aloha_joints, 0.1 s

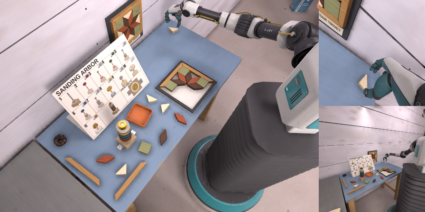R joints 20 52 55 40 -50 12, 436 -705 67, 0 0 -100, 81 -58 0, 56, tips 15 11 125, 23 83 126, 6 82 125, -10 40 66, -21 39 59. Torso joints 390. Base. Camera 514 406 1051, -1 -48 -88, -100 -3 3
[0.351, 0.900, 0.961, 0.703, -0.867, 0.207, 0.58, 0.015, 0.011, 0.125, 0.023, 0.083, 0.126, 0.006, 0.082, 0.125, -0.010, 0.040, 0.066, -0.021, 0.039, 0.059, 0.390, 0.000, 0.000, 0.000]

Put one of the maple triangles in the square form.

[0.360, 0.892, 0.945, 0.697, -0.859, 0.197, 0.58, 0.015, 0.011, 0.125, 0.023, 0.083, 0.126, 0.006, 0.081, 0.125, -0.010, 0.040, 0.066, -0.021, 0.039, 0.059, 0.390, 0.000, 0.000, 0.001]
